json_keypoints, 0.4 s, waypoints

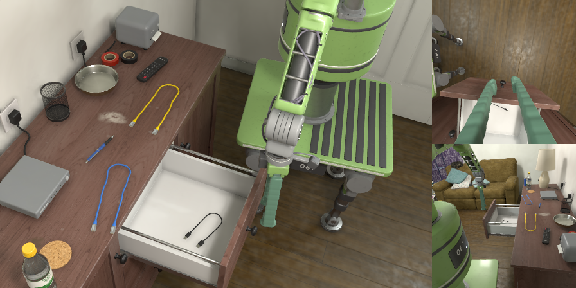R 129 697 201, -3 2 -100, -14 99 2, 47. Camera 166 1529 1336, 10 -67 -74, -97 -22 7
{"arm": {"points": [133.1, 695.0, 321.3, 133.9, 663.6, 200.7, 124.3, 730.3, 202.1]}}

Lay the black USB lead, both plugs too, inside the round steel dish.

{"arm": {"points": [198.6, 694.3, 361.0, 216.3, 653.1, 241.3, 181.9, 734.5, 240.8]}}
